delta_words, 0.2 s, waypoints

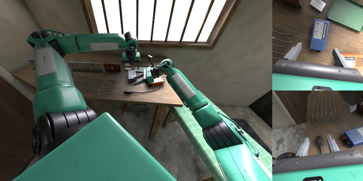R -8 358 464, -86 51 7, 8 0 100, 50. L -36 339 601, -4 94 33, 99 0 10, 92. Camera 469, 0 69 72, 100 0 0

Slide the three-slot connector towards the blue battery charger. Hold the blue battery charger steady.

R down 34 near 1 tipaway 0 L down 34 cw 1
